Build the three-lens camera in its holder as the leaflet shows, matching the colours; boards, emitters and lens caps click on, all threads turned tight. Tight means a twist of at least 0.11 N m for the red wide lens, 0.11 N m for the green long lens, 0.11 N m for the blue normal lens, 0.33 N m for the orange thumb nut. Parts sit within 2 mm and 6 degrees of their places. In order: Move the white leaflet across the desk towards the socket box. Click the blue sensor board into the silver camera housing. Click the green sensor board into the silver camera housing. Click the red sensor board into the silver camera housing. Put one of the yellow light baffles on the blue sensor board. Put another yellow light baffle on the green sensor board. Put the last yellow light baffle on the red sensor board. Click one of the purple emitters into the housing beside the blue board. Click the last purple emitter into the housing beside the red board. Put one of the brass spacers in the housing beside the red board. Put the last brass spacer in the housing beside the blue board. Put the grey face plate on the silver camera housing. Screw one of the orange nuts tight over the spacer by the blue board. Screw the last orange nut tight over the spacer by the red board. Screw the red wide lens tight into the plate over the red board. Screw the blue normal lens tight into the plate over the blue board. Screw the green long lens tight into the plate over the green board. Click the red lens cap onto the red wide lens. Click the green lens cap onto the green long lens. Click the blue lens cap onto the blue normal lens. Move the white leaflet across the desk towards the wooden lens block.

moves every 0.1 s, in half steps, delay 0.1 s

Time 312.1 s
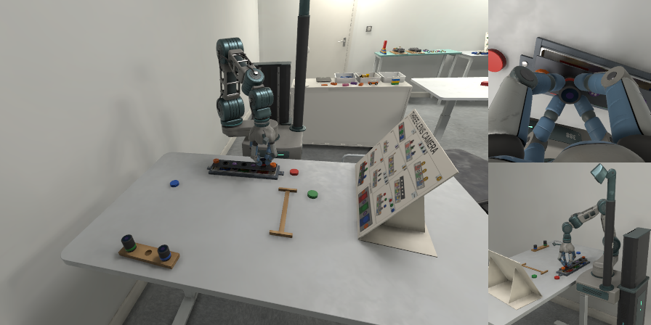C532 R511631457500600500428500569024t500478656i522500657m500522657r479500657e482530514

hold
Rt500503499i489500496m499492497r511500496
Rm499492496
Ri489500495m499492496r511500495
R500500500500498500500t500502499i494500497m499496498r506500497
R500498500500494500500t500501500i500500499m500499500r500500499
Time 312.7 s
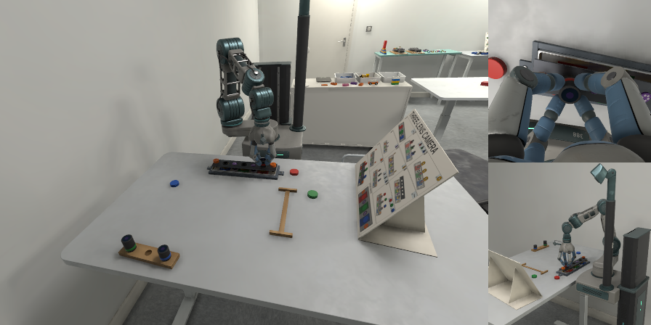C532 R511631457500600500431500572025t500478657i522500657m500522657r479500657e483530514

R498498499500484500500t500498500i502500500m500502500r498500500
R500496500500468500500t500496500i504500500m500504500r496500500
R500496500500442500500t500495500i504500500m500504500r496500500
R500498500500414500500t500497500i504500500m500504500r496500500e500500500
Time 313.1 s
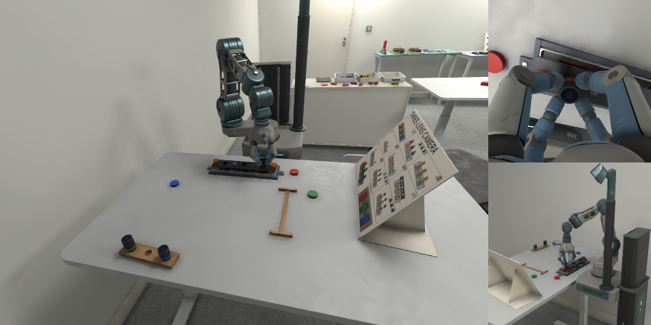C532 R511630457500600500422500563030t500476657i524500657m500525657r476500658e482530514

R500500500500396500500t500498500i503500500m500503500r496500500
R500500500500390500500t500498500
R499502497500390500500
R500502500500390500500i501500500m500501500
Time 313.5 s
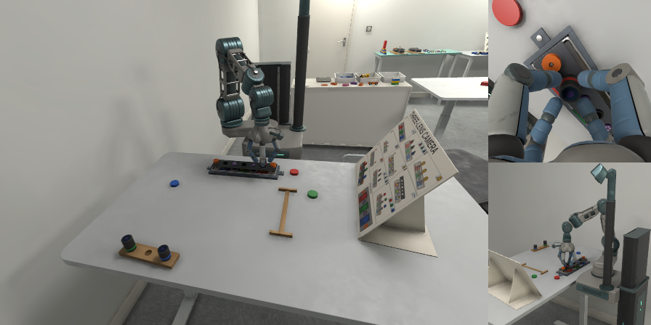C532 R511630457500600500400500497038t500472657i528500657m500529657r471500657e481530513

R502500501500390500500
R500498500500390500500
R500500500500390500500
R500500500499390502500
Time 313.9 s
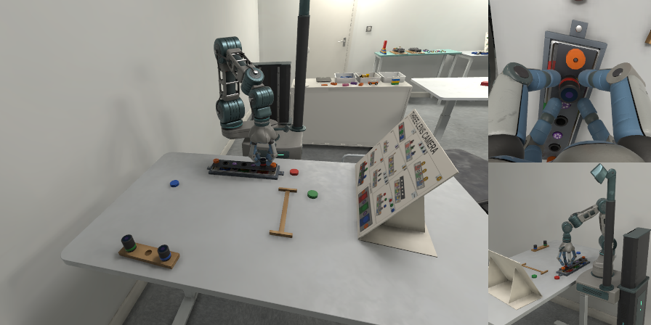C532 R511630457500600500434500425040t500471657i529500657m500529657r471500657e480529512

R500500500499388502500
R500500500500388500500
R500500500502390501500
R500500500501390503500
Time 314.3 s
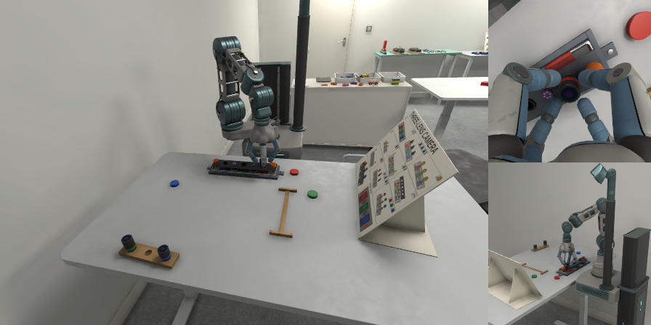C532 R511630457500600500511500401040t500471657i529500657m500529657r471500657e479529512

R500500500499390502500
R500500500500390500500
R500500500500390500500
R500500500500390500500
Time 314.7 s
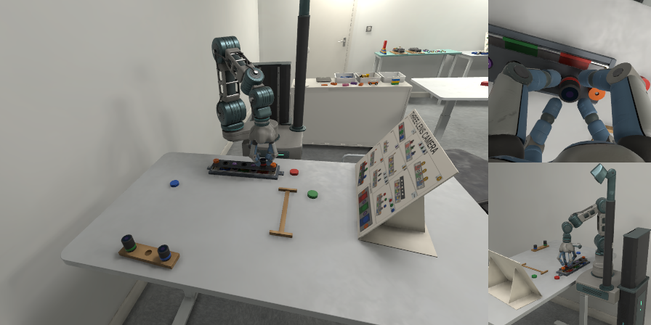C532 R511630457500600500586500448040t500471657i529500657m500529657r471500657e478529511

R500500500500390500500
R500500500499390502500
R500500500499390502500
R500500500500390500500
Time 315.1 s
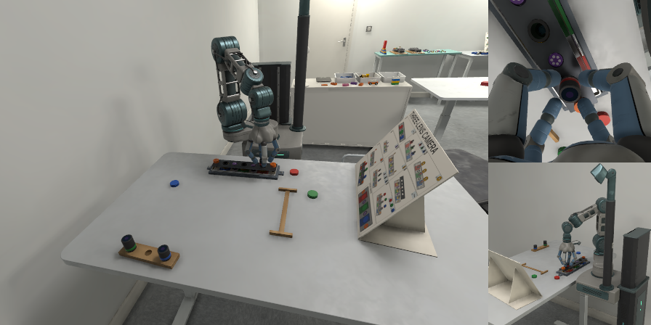C532 R511630457500600500598500517040t500471657i529500657m500529657r471500657e478529511

R500500500500388500500
R500500500499390502500
R500500500499390502500
R500498500500390500500
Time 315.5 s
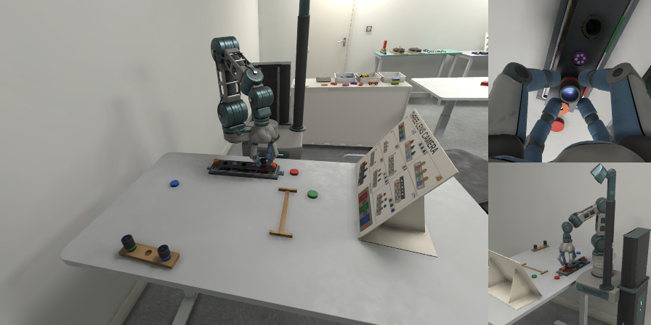C532 R511630457500600500554500584040t500471657i529500657m500529657r471500657e478529510

R500498500500414500500
R500500500500458500500
R500502500500488500500
hold
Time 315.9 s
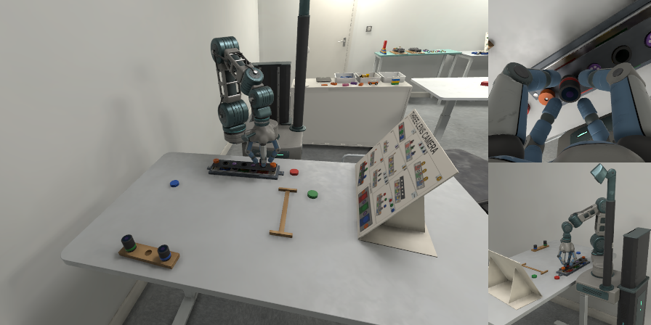C532 R511630457500600500498500600040t500471657i529500657m500529657r471500657e478529510

hold
R500500500500506500500t500509500i496500500m500496500r505500500
R500500500500512500500
R500502500500526500500t500504500i496500500m500496500r505500500
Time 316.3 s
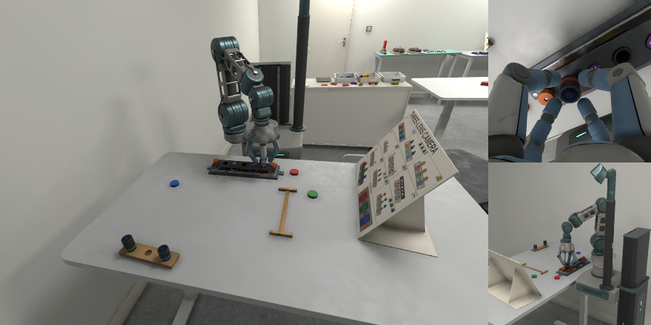C532 R511630457500600500499500600037t500473657i529500657m500529657r472500657e478529510

R500502500500542500500t500499500i495500500m500496500r505500500
R500502500500572500500m500496500r505500500
R500500500500596500500i495500500m500496500
R500500500500608500500t500502500i497500499m500498499r503500499
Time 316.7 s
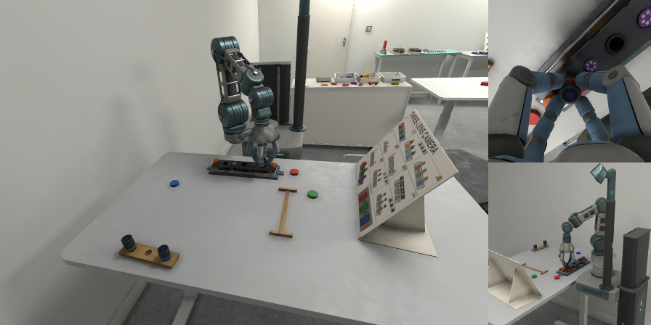C532 R511631457500600500531500595029t500476657i524500658m500524657r477500658e478529510

R500500500500610500500t500506498i492500496m500492496r509500495e507498503
R500500500500612500500t500509496i486500493m500487493r515500492
R500500500500612500500t500509496i485500493m500486493
R501500498500610500500t500508496
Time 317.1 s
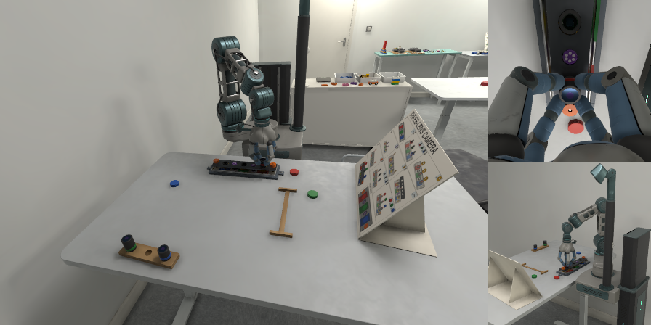C532 R511631458500600500594501533025t500478657i522500657m500522657r479500657e479528510

R501498498500610500500i486500493
R500498500498610499500
R500498500499610497500
R500498500501610498500
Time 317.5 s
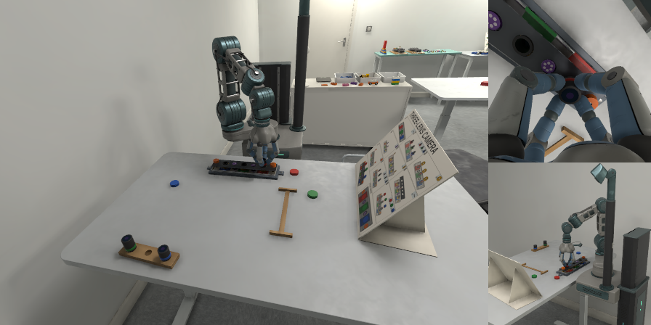C532 R511631457499600500593501463024t500479656i522500657m500522656r479500657e479529510

R500498500500612500500
R501498498500612500500e507502505
R500498500500610500500
R500498500498610499500
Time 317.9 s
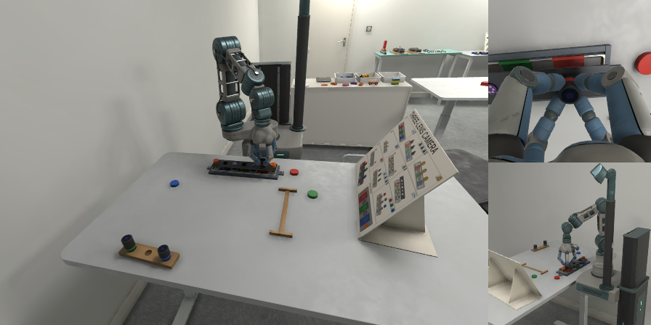C532 R511631457499600500536501407024t500478656i522500657m500522656r479500657e480529511

R501500498500610500500
R501498498501610498500
R501498498498612499500
R501498498498612499500
